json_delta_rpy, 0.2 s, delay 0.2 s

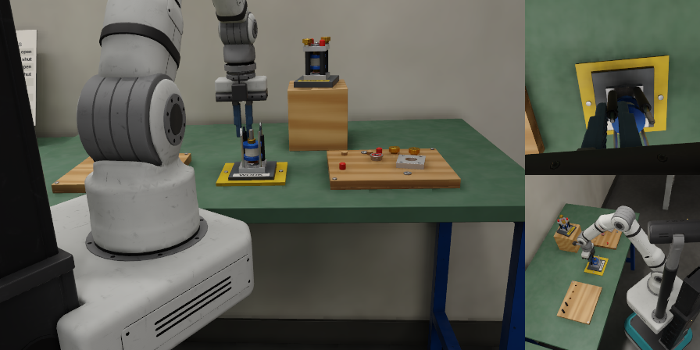R 513 216 98, 0 0 -100, 56 -83 0, 12. Base. Camera -334 -542 383, 72 61 -33, 63 -78 -4

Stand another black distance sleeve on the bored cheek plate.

{"arm": {"position": {"x": -0.8, "y": -0.1, "z": -0.5}, "grip": 0.23}}
